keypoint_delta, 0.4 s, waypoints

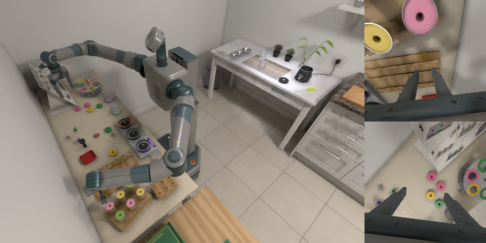R -819 839 1092, 0 100 0, 22 0 98, 108. L -424 976 447, -25 91 32, -78 1 -63, 37. Base. Camera 1048, 0 72 69, 100 0 0

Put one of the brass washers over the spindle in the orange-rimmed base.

R500500501499500499499501499 L477543524560520423560521423 B500500500
